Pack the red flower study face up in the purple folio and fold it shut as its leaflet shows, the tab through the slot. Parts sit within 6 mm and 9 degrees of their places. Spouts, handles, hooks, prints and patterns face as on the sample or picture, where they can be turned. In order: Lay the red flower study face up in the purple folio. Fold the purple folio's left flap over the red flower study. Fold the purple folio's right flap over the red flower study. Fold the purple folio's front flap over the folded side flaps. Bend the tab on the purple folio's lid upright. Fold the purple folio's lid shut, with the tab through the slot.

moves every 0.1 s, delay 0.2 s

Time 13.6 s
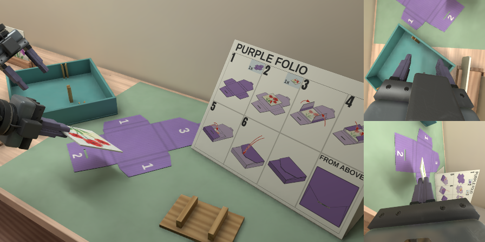C533 R428617426553558562537419545002e388544314 L397616482557582494447531421064e278555497

R463501514502484499500 L499499490494490499500
R466501513503486499500 L499499491495490500500
R473502510503489499500 L499499491495491500500
R480502507502492499500 L500499490495492499500
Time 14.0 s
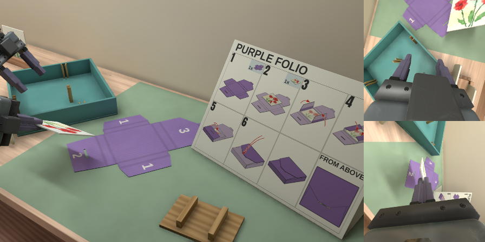C533 R411617432537555575524416549002e390543313 L397616478558582496460524412064e277555488

R486503506 L500500493497495499500
R492504503500499500500 L499500495
hold
R500501500
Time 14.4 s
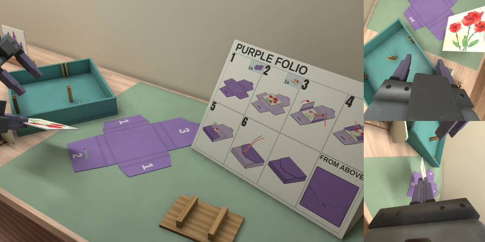C533 R405618434532553578520415549002e389544314 L397616475559581496467520408064e276554483

hold
R500500500
B500499501
B502496506
B505489516
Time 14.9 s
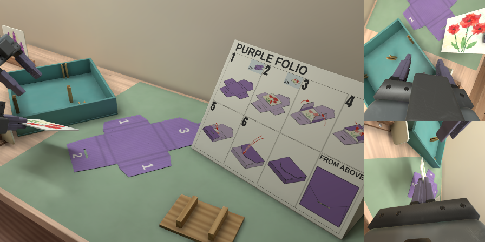C533 R405619434532553579520415549002e389544314 L397616475559581496467520408064e276554483

B508481527
B512473538
B515467548
B518462556
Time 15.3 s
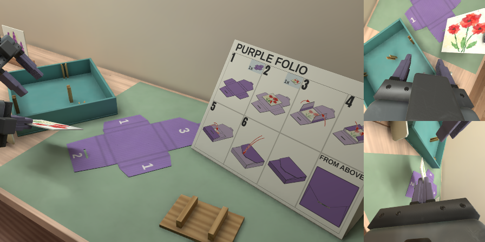C533 R410619433526553581516415551002e404544312 L399616473559581501474520405064e279554472

B520457563
B522453569
B524451573
B525450575
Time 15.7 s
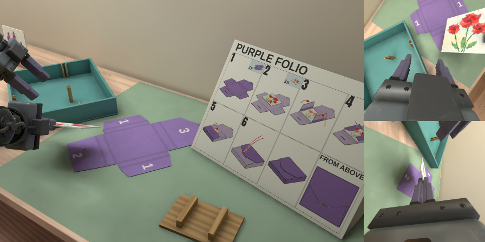C533 R426619433510553584506415553002e443544313 L407616469558581512493520402064e289554445

B526449576
B525449576
B524451573
B522455568
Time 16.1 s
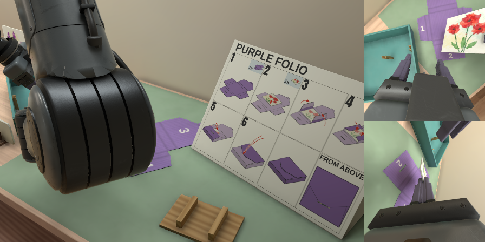C533 R445619436490553584493415553002e489544323 L418616467553581526516520403064e308554416

B520459561
B518463554
B515469546
B511476536
